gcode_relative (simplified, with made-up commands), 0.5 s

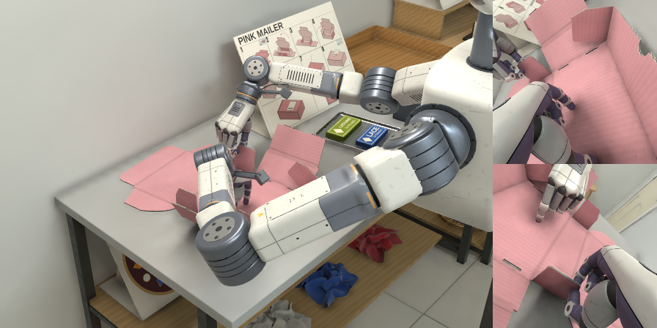R 648 -61 44, 0 6 -100, -1 100 6, 0, tips 18 38 106, 19 52 108, 6 43 71, -10 40 63, -21 39 56. L 521 99 16, 1 -1 -100, -26 97 -1, 50, tips 16 -1 124, 15 -88 125, 6 -44 73, -10 -41 65, -21 -39 58. Base. Camera -240 1121 967, 49 -68 -54, -81 -59 0

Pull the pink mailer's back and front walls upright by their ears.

T1 G91 G1 X-17.8 Y1.3 Z12.4 A-1.7 B-3.4 C-0.1 S0.3
T1 M100 (thumb) 0.1 2.0 0.0
T1 M100 (index) 1.1 -0.6 -0.1
T1 M100 (middle) 0.1 0.2 -4.9
T1 M100 (ring) 0.2 0.7 -4.7
T1 M100 (little) -1.0 1.1 -2.9
T2 G91 G1 X0.0 Y0.0 Z0.0 A0.0 B0.0 C0.0 S47.5
